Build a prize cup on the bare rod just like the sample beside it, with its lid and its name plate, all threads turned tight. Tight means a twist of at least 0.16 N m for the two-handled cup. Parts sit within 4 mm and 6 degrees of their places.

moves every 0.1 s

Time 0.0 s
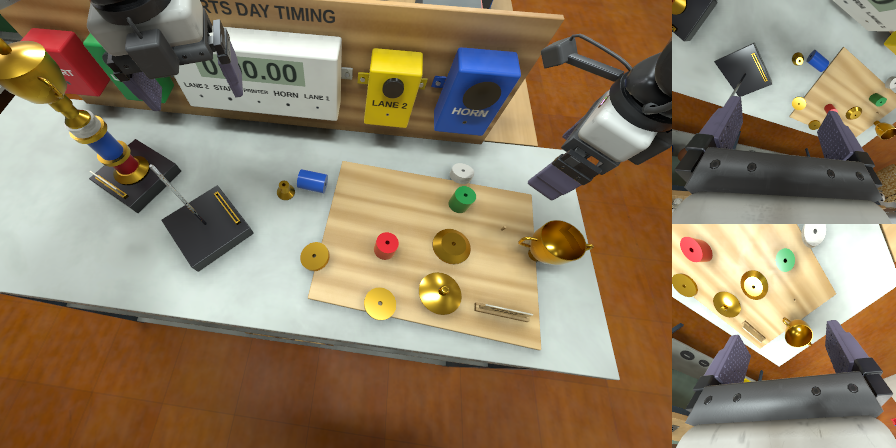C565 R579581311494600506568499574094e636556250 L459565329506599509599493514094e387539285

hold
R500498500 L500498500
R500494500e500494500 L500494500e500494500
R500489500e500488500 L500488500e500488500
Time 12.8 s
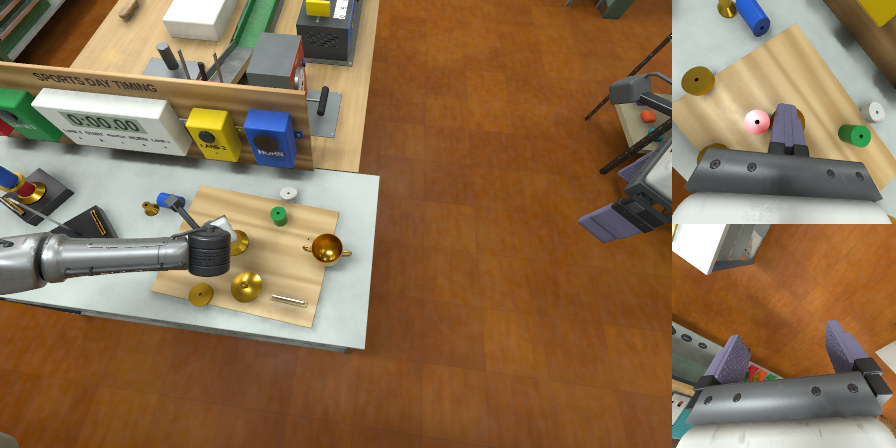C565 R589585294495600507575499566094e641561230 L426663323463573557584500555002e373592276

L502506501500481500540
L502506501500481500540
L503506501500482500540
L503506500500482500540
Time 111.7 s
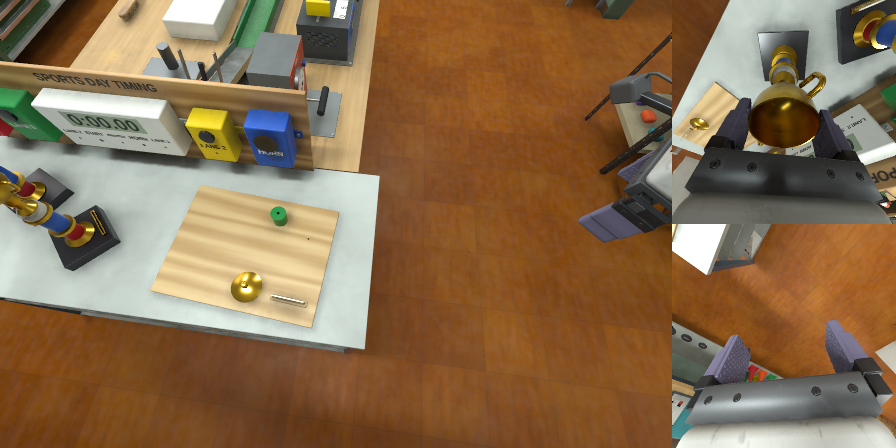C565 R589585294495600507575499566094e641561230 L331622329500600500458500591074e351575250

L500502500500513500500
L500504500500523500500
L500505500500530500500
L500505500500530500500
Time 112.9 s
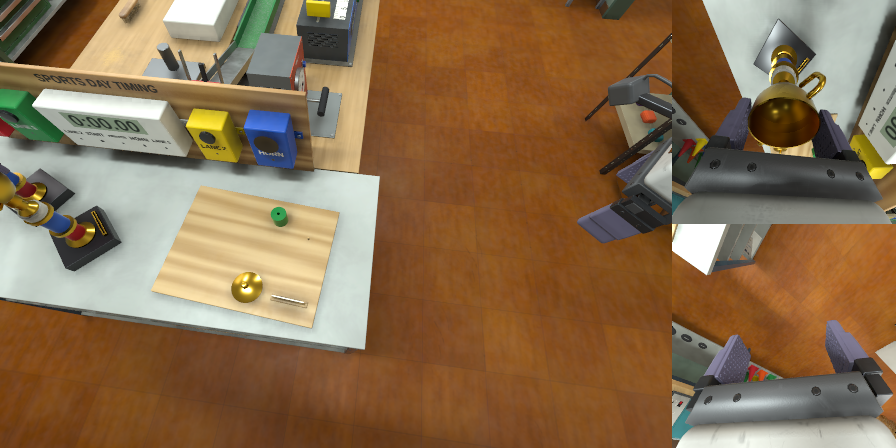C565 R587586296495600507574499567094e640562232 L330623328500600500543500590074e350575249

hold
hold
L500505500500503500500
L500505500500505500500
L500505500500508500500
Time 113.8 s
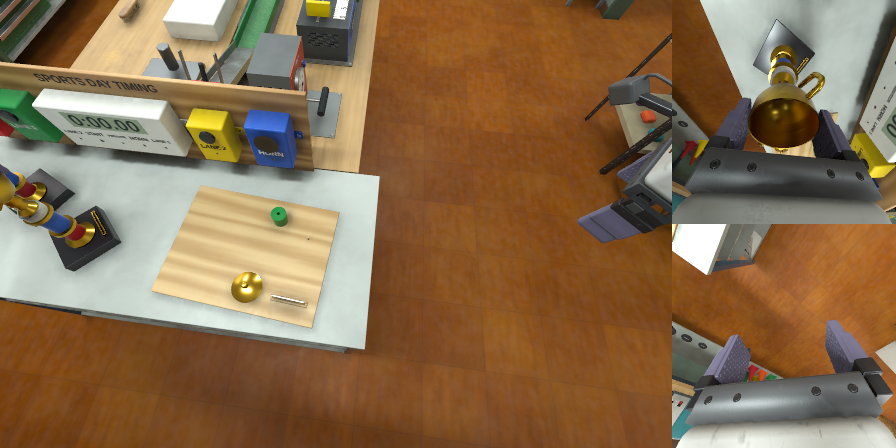C565 R587586296495600507574499567094e640562232 L329623328500600501544499590074e350575249

hold
L501500500499500500512
hold
hold
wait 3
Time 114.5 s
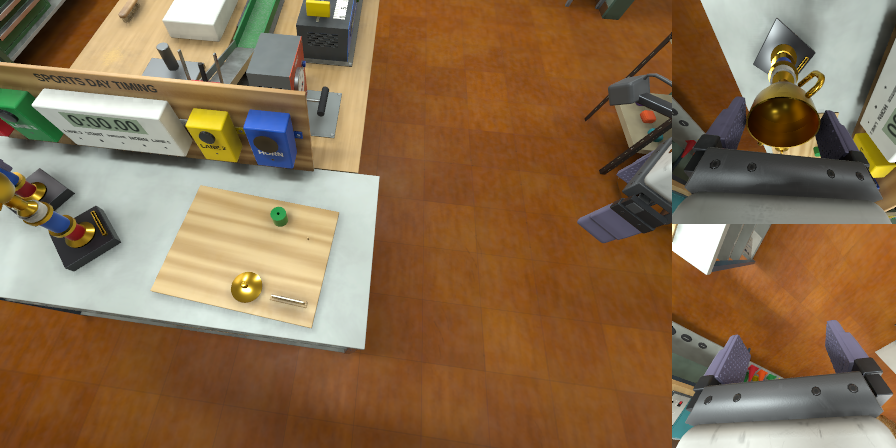C565 R587586296495600507574499567094e640562232 L330623328500600500545500590086e350575249

L500494500
L502479499
L510475495501503501500
L526490488503507503500
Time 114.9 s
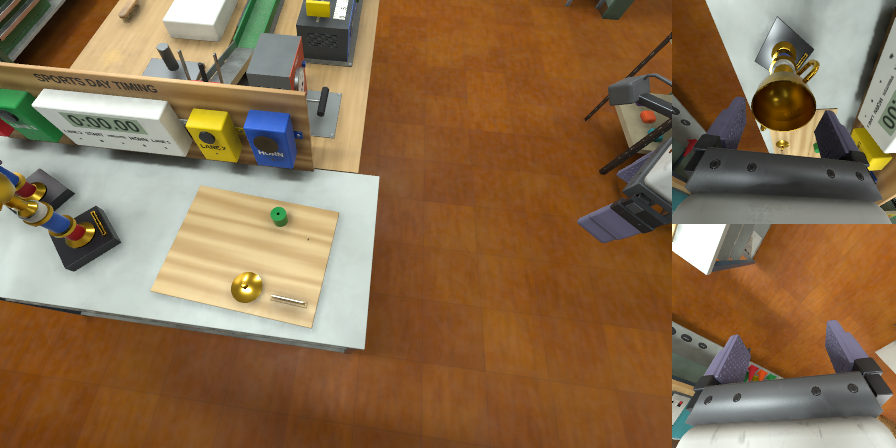C565 R587586296495600507574499567094e640562232 L332616327499600501546500589086e349573247

L541508481503509504500
L547515478503510504500
L546515479504510504500
L545514479504510504500
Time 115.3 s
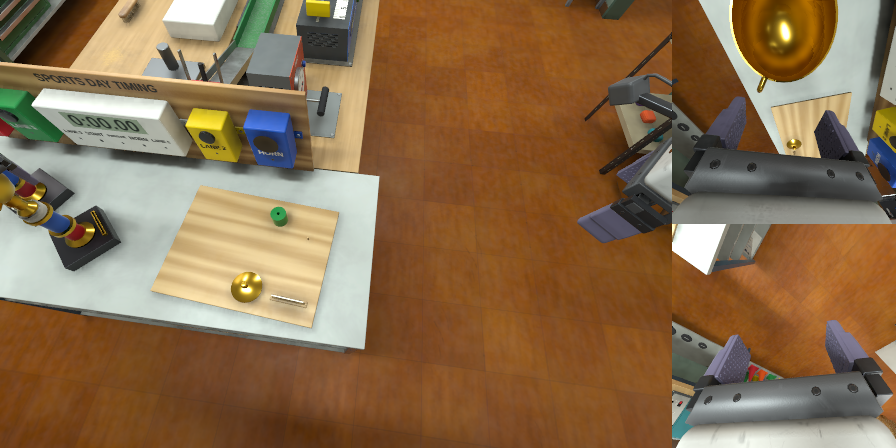C565 R587586296495600507574499567094e640562232 L350620319493599507559499581086e345570234

L546515479504510504500
L546516480504511504500
L546517481503511504500
L546518482504511503500
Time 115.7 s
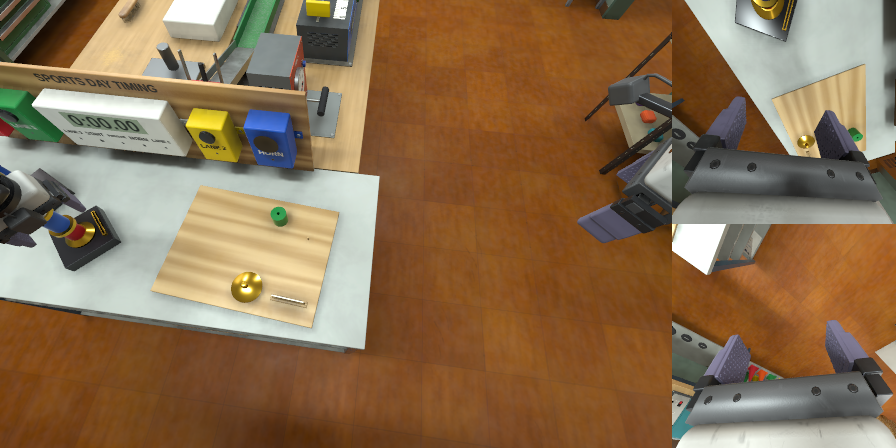C565 R587586296495600507574499567094e640562232 L370627309487598514571499571086e344568229

L546519483504511503500
L545521484504511504500
L545522486505511503469
L545523487505511503500
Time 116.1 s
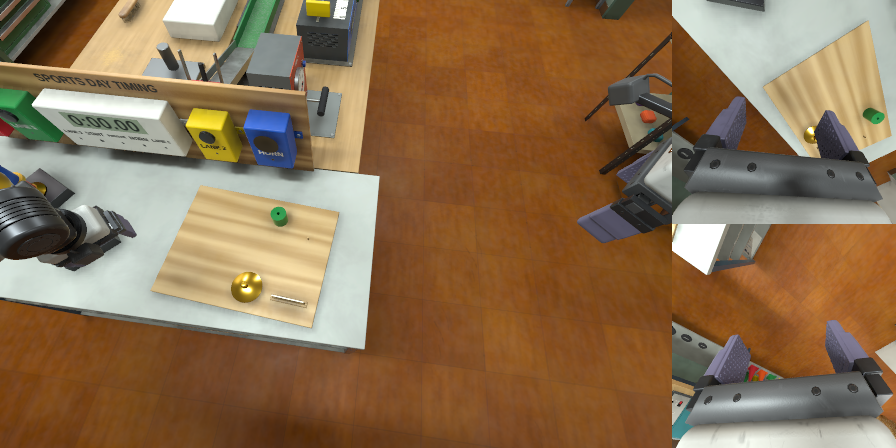C565 R587586296495600507574499567094e640562232 L390636302485596524582498558086e345571232

L545524489505511503500
L545526491505511503500e509524525
L544527492506511503500e512526527
L544527493506512503500
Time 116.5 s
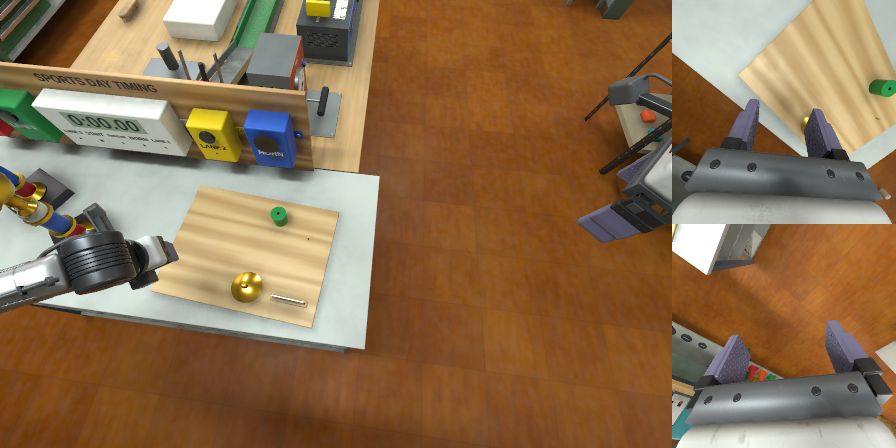C565 R587585296495600507574499567094e640561232 L410647298485593534590498543055e349582242

L543529493506512502500
L543530494506511502500
L542530495506511503500
L541529496506511502500
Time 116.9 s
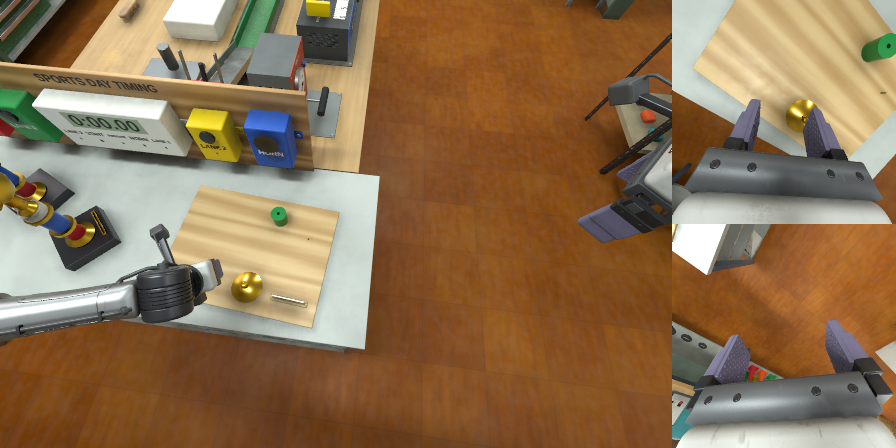C565 R587586296495600507574499567094e640562232 L429660295489589545597499526055e358598253

L537526496505510502500
L529520496504508502500
L520513497503506501500
L508506499
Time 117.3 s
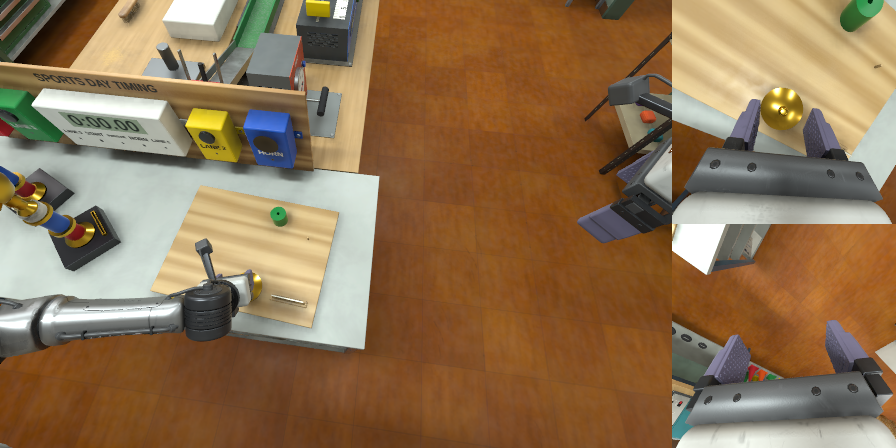C565 R587586296495600507574499567094e640562232 L442669294493585552599500514055e367610258

hold
L499500500
hold
L500503502500500500474
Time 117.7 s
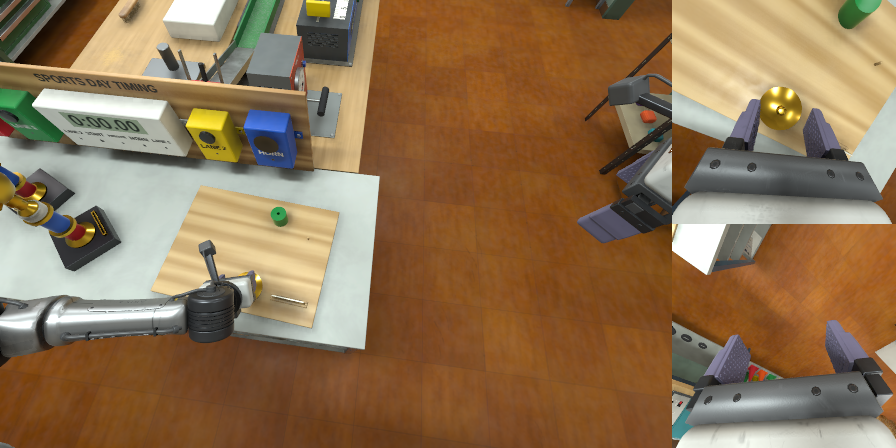C565 R587586296495600507574499567094e640562232 L443670293493585552599500513055e367610258

L499511507
L499517509
L499518507
L499517504
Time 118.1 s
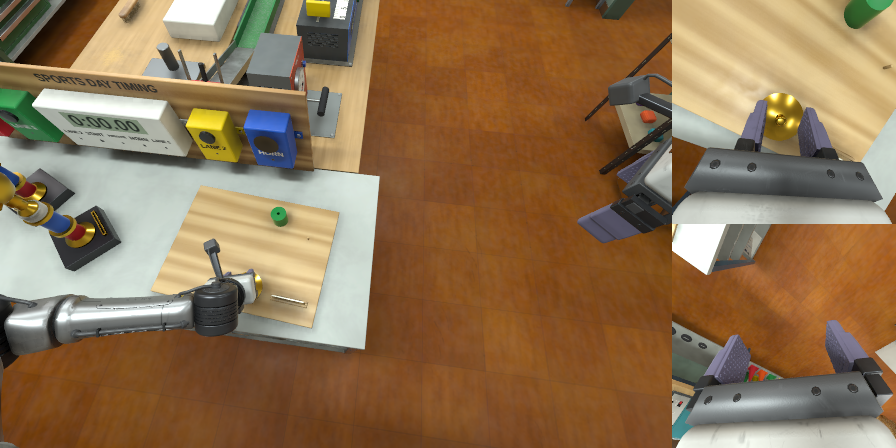C565 R587586296495600507574499567094e640562232 L442676296493585552599500513036e369612259

L499516501
L500512500
L501506500
hold
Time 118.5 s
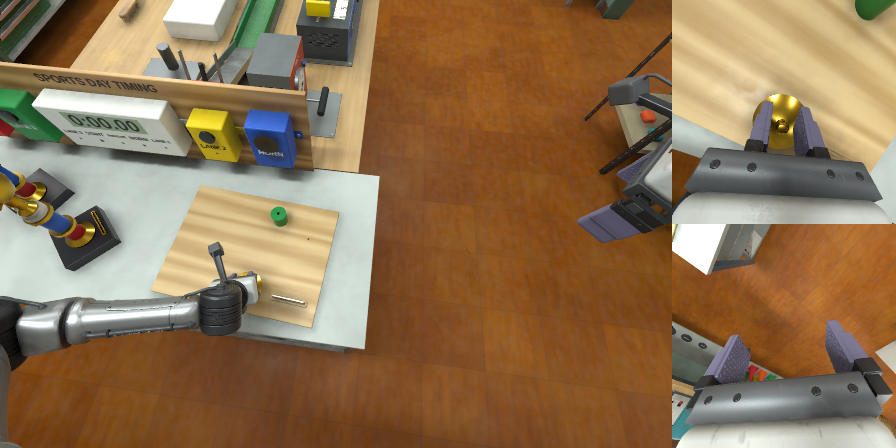C565 R587586296495600507574499567094e640562232 L442681297493585552599500513029e370614258

L500500500
L499500500500500500471
hold
L500500500
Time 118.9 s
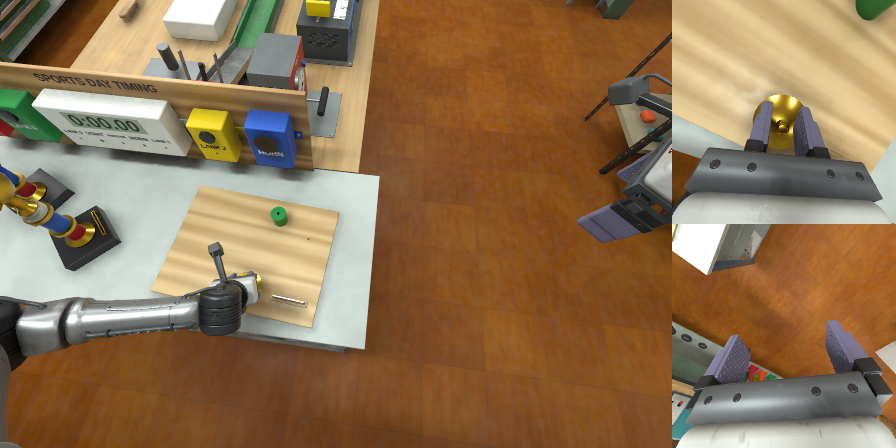C565 R587586296495600507574499567094e640562232 L442681297493585552599500513029e370614258

hold
hold
hold
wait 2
L500494500
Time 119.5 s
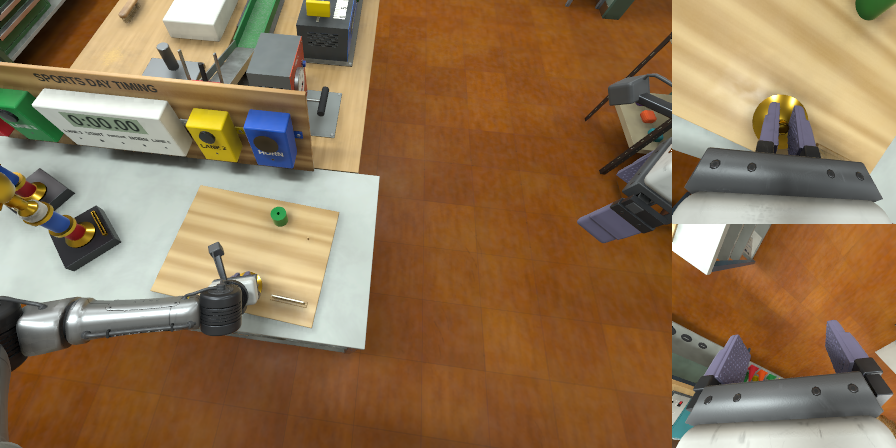C565 R587586296495600507574499567094e640562232 L442681297493585552599500513014e370614258

L499480500
L495469502500499500500
L486465504500498500500
L476465505500497500500
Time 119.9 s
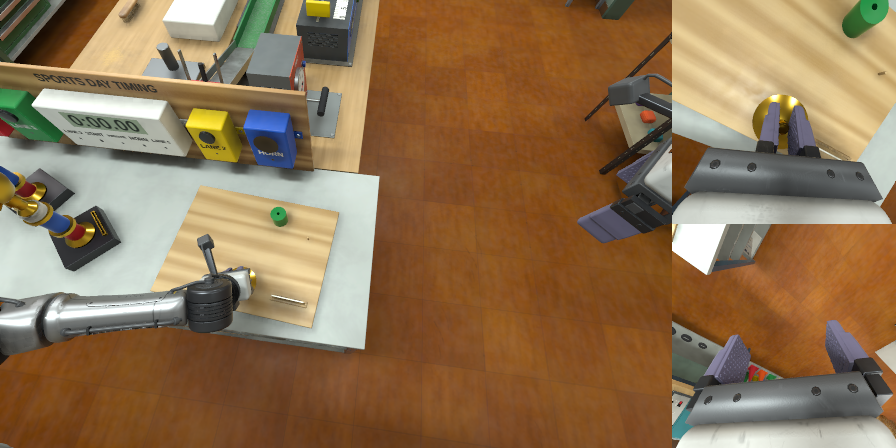C565 R587586296495600507574499567094e640562232 L439669298492585552599500515014e366608258

L465466507500496500500
L459467509500495500500
L458468510500495500500
L459469510500495500500
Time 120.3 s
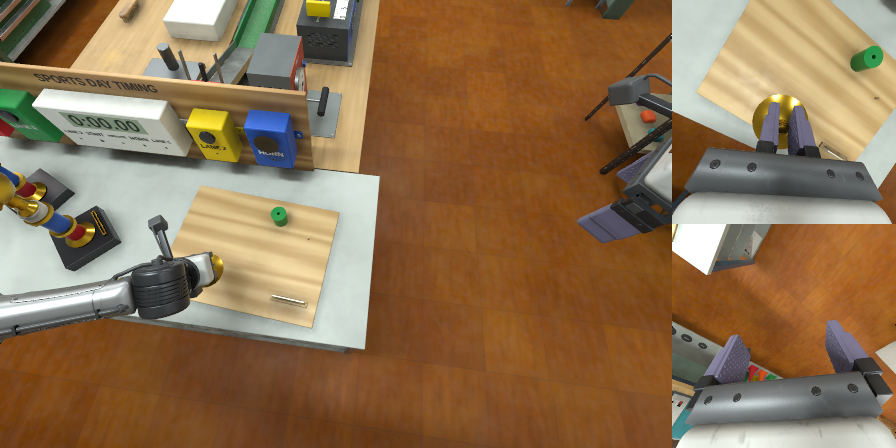C565 R587586296495600507574499567094e640562232 L423655301489585551598500521014e354593250

L458468510500495500500
L458468509500494500500
L458468509500494501500
L459468509500495501500
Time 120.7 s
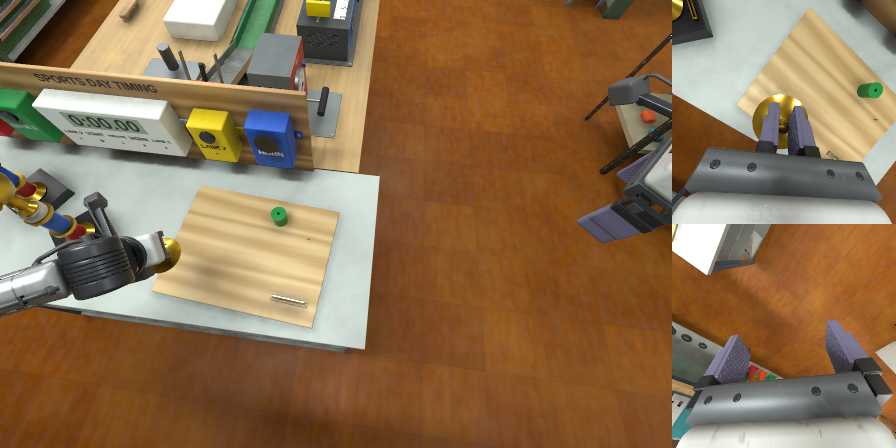C565 R587586296495600507574499567094e640562232 L404641305484585550596500529014e347578238

L458468510500495500500
L458468510501495500500
L458468509501495500500
L458468509500495500500
